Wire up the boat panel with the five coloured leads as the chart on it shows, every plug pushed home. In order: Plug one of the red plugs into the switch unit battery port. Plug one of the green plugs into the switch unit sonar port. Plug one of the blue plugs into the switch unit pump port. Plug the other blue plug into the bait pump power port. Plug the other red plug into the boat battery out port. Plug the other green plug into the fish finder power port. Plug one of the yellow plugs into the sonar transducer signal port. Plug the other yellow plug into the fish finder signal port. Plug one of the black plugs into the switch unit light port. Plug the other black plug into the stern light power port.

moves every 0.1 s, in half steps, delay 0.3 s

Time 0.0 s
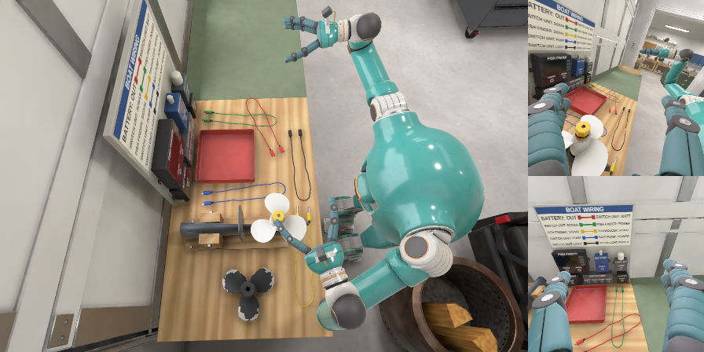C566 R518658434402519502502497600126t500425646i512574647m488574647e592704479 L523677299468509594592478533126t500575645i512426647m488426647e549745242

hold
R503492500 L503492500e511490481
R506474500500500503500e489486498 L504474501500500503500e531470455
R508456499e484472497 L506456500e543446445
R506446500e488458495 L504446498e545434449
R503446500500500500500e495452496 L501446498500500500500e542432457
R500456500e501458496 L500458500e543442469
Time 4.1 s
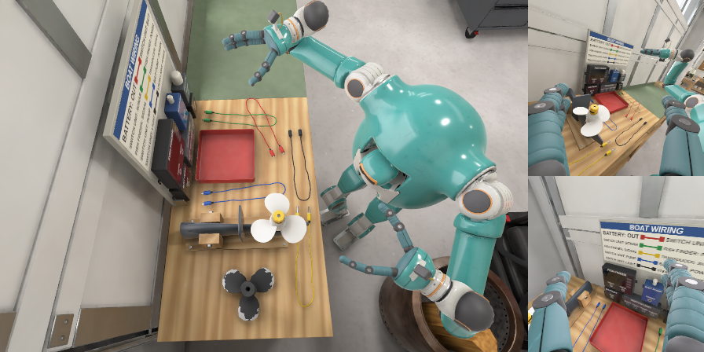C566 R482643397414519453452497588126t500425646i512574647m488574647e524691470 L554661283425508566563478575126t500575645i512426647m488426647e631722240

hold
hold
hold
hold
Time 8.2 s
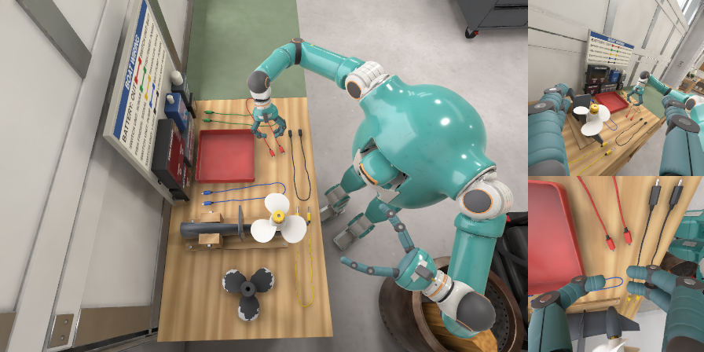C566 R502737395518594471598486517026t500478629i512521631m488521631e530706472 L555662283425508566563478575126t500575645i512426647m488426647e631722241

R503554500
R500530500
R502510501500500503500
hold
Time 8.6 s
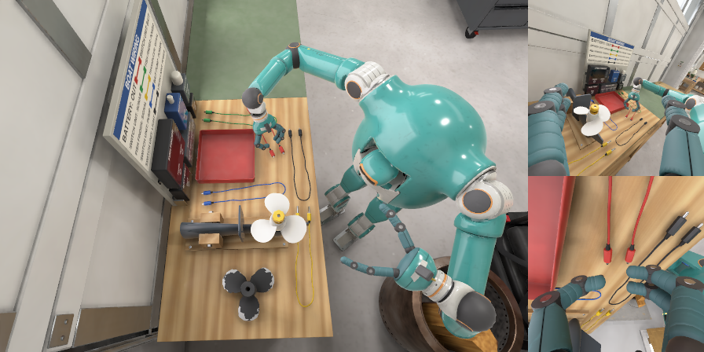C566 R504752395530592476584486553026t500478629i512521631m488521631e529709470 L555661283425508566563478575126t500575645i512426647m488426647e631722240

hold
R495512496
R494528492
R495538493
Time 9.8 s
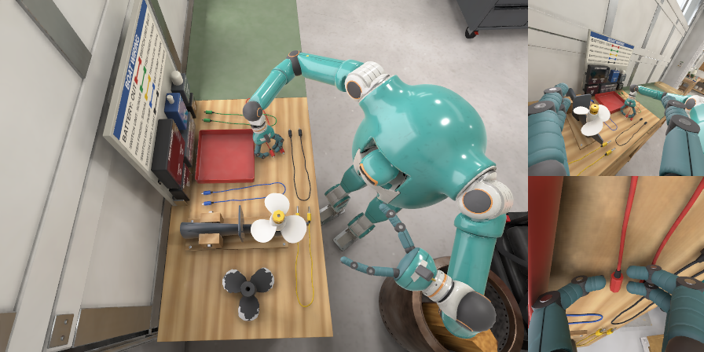C566 R503766393529593476584487553025t500479629i512521631m488521631e530716468 L555661283425508566563478575126t500575645i512426647m488426647e631722241

Rt500504501i500495500
Rm500494500
Rt500503501i500495501m500494500
Rm500494500
Rt500502501i500495501m500494500
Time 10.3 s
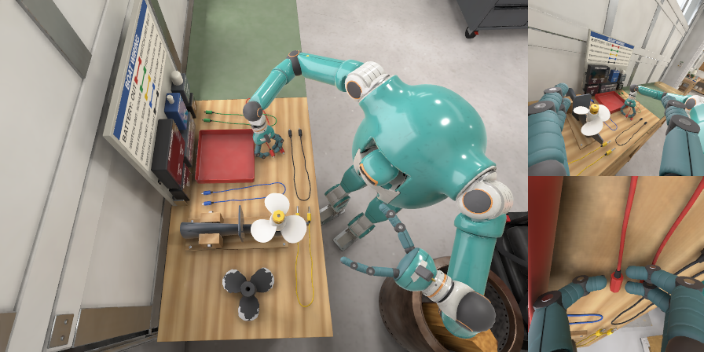C566 R503766393529593477584487553021t500481629i512519630m488518631e530716468 L555662282425508566563478575126t500575645i512426647m488426647e631723241

Rt500503500i500495500m500494499
Rt500499500i500495500m500500499
Ri500495500
Ri500496501
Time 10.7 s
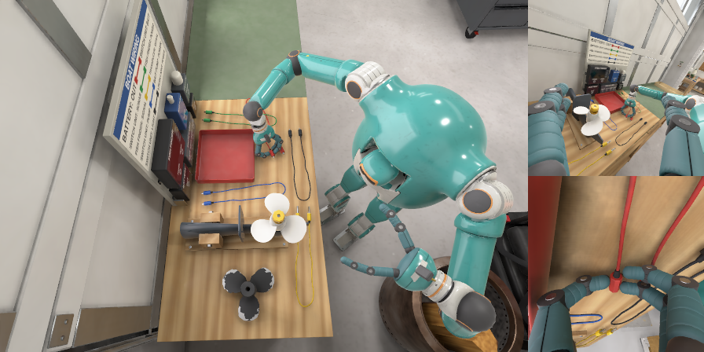C566 R504766393529593477584487553013t500484629i512516630m488512631e530716468 L555662283425508566563478575126t500575645i512426647m488426647e631723241

Ri500496501
Rt500504499i500498500m500497499
R497506500t500514493i500492496m500489495
Rt500521486i500486491m500483490
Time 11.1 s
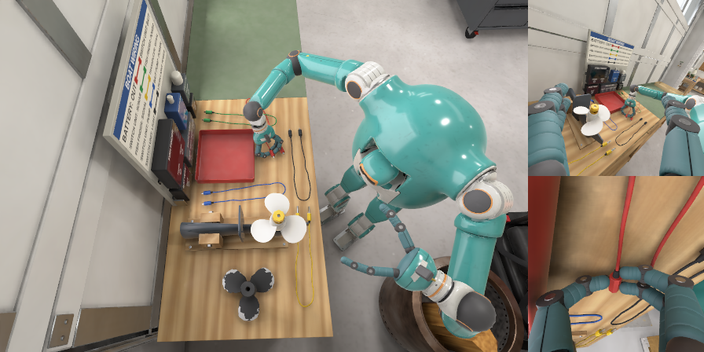C566 R504766394529593477584487553011t500483629i512512630m488512631e530716468 L555662283425508566563478575126t500575645i512426647m488426647e631722241

R497502500t500522484i500483490m500481488
R500490500t500522484i500482490m500479486
R500474500m500479487
R500460500t500521485
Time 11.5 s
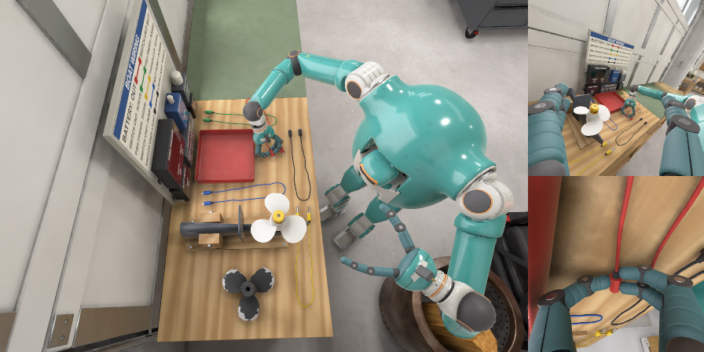C566 R504766393529593477584487553009t500486629i512511629m488512631e530716468 L555662282425508566563478575126t500575645i512426647m488426647e631722241

R500456500t500518488i500486492m500482490
R500460500t500519487i500486491
R500470500t500521485i500484490m500480488
R500484500t500523483i500482488m500478486
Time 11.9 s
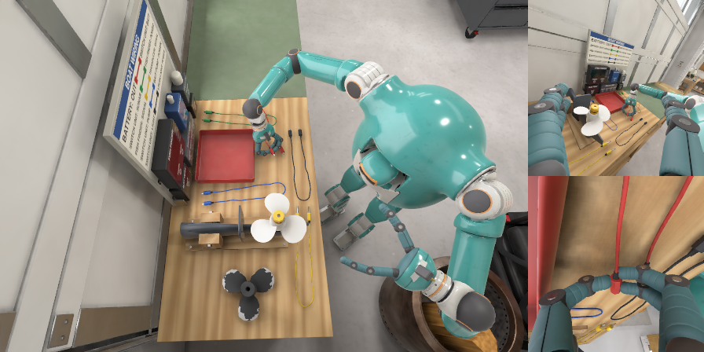C566 R503761393529593477584487553007t500486629i512509630m488512631e529714468 L555661283425508566563478575126t500575645i512426647m488426647e631722240

hold
hold
hold
hold
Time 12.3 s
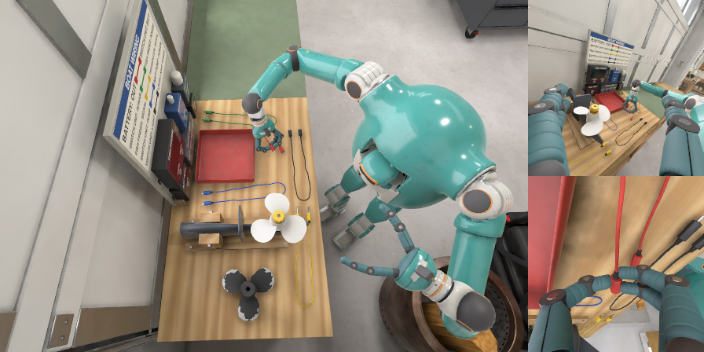C566 R503755393529593476584487553007t500487629i512510630m488512631e528711469 L555661283425508566563478575126t500575645i512426647m488426647e631722240

hold
hold
hold
hold
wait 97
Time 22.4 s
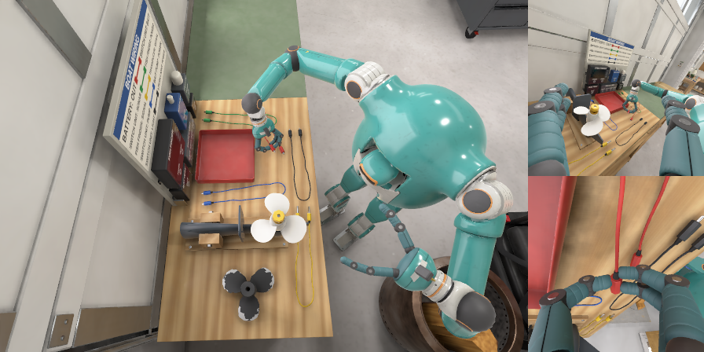C566 R503755393529593477584487553007t500487629i512510630m488512631e528711469 L555662283425508566563478575126t500575645i512426647m488426647e631722241

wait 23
R499482502500502500500 L487492512497496495500t500495500i500505500m500505500
R496466505500506500500 L472488526491490489500t500488500i500512500m500512500
R491456513503522503500 L458492543483482480500t500488500i500512500m500512500
R487456521505538504500 L444504552480476472500t500490500i500511500m500511500
R479460530505550504500 L438514560477474469500t500493500i500511500m500511500e443388480
R473470537503554503500 L433524561472472468500t500495500i500511500m500511500e420390497
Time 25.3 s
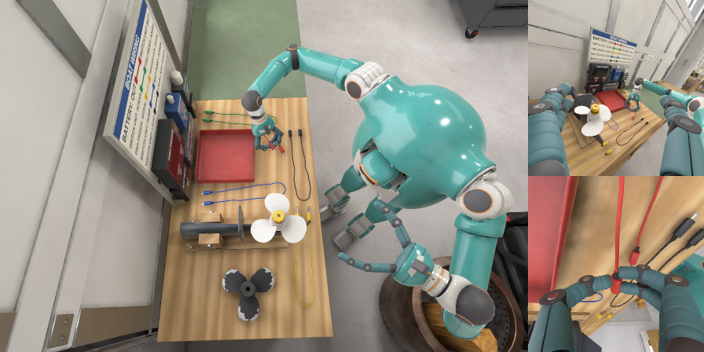C566 R503751394529593476585487551007t500487629i512510630m488512631e528709469 L551660285423513563559478577121t500570646i512432647m488432647e630717238

R469478542500556503500 L429532563472470468500t500495500i500511500m500511500
R468482543499556502500 L427540566474470469500t500494499i500511498m500511498
R468484543496556502500 L423548568475474471500t500492500i500511494m500511494
R466484545496554502500 L421552569478476473500t500492500i500512489m500512489
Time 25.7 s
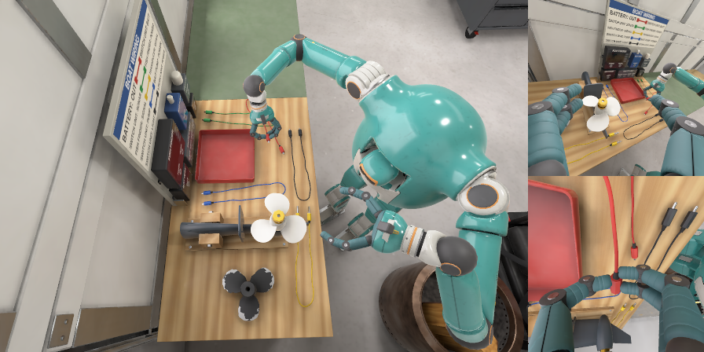C566 R499743400517594471597489519007t500487629i512510630m488512631e533703476 L538663297420541543539482590095t500559646i512446647m488446647e618694234

R466488545494554500500 L423558571481480479500t500491499i500513486m500513486
R469490542491554498500 L424562569485484484500t500491495i500511489m500511489
R474492536490550499500 L427568566491488489500t500491492i500510494m500510494
R477492530492544501500 L428570565494490495500t500491488i500510498m500510498
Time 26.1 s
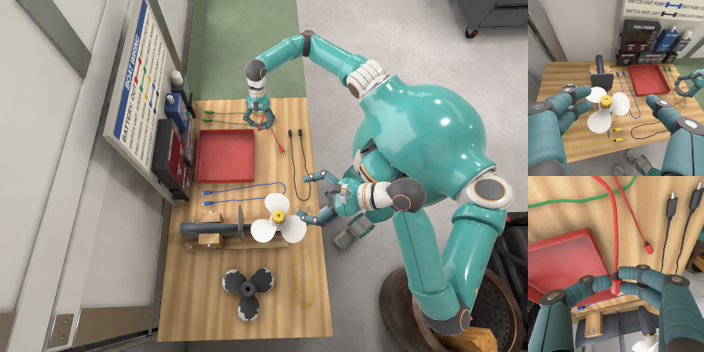C566 R491739409502593464597490478007t500487629i512510630m488512631e542704481 L522674312425564518518493598073t500551646i512461641m488461641e594677245

R483494522493532499500 L429574563497494497500t500488488i500505500m500505500
R488496516494520498500 L431574562t500490492i500505500m500505500
R495500509497510500500 L432578557502498504500t500492496
R499500502 L435582557t500494499
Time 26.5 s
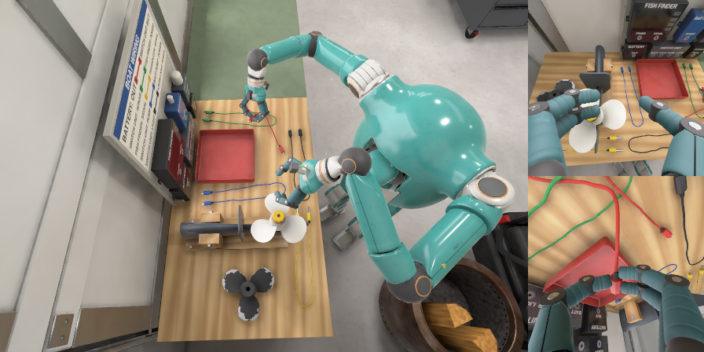C566 R485737417488591460582486444007t500487629i512510630m488512631e549708484 L506688326430571505507500600047t500538638i512474631m488474631e578676261

L437586557503500505500t500495500
L439588555505502507500t500495500
L440590551505500504500t500494498i500503499m500503499
L442594548503498503500t500499499i500501499m500501499
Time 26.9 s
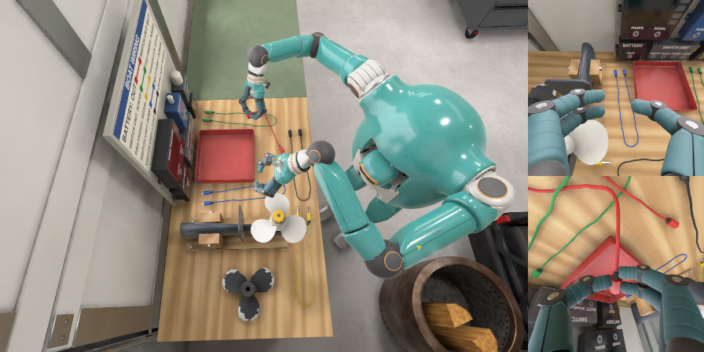C566 R483736420484589458576485437007t500487629i512510630m488512631e551710484 L491705339430571504505500600031t500527630i512479631m488479631e569683274

L447596546502498501500t500499500i500499500m500499500
L451598545498496499500i500499501m500499501
L459598538497494497500
L467594532498494496500
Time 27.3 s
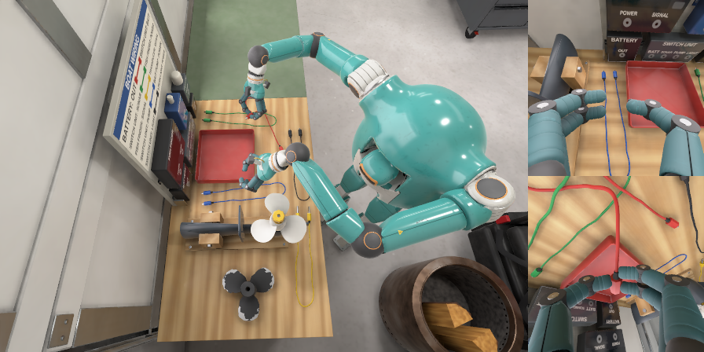C566 R483736419484589458576485437007t500487629i512510630m488512631e551709484 L478724351428569504504498600024t500522629i512480630m488480630e565692288

L477580520e501520557
L489558509500500500500e502514531
Re498508496 L496532502
hold
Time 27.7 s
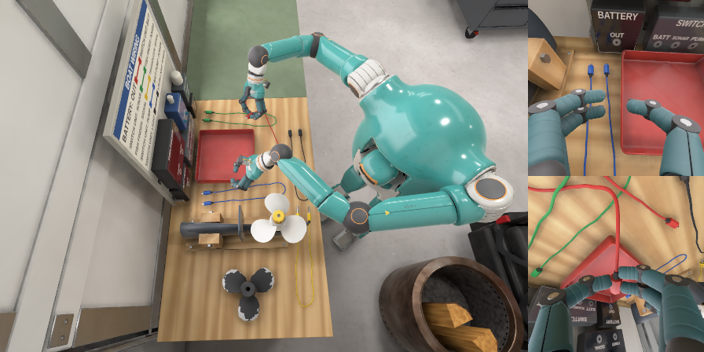C566 R483736419484590458576485437007t500487629i512510630m488512631e551709484 L469745359429571500500500600026t500522629i512479631m488479631e564699305

hold
hold
hold
hold
